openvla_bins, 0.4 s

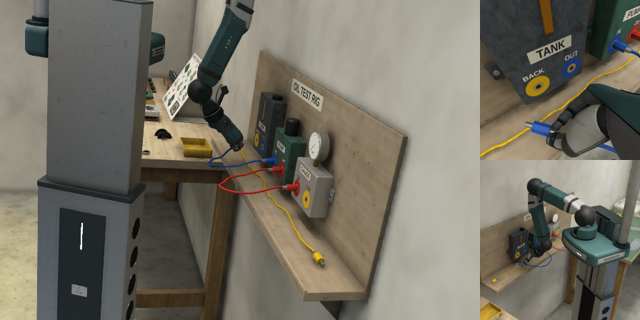R -18 -44 1761, 8 50 86, 66 62 -42, 0, tips 15 37 124, 17 57 125, 7 45 63. Base. Camera 584, 13 -94 -32

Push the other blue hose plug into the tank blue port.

131 129 103 139 169 163 0 128 128 128 128 128 128 128 128 128 128 128 128
